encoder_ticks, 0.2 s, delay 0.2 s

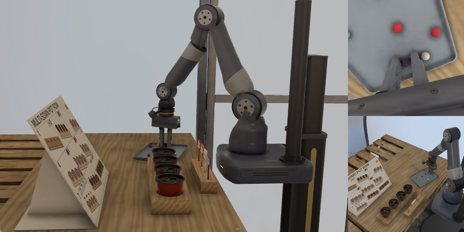R joints 30 33 111 0 36 -91, 362 -172 18, 1 0 -100, 88 -48 1, 20. Torso joints 514. Base. Camera 501 1541 447, -10 -98 -18, -100 10 2
2385,2419,3313,2048,2454,1010,20,514,0,0,2048

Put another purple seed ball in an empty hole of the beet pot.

2386,2418,3313,2048,2456,1009,7,514,0,0,2048
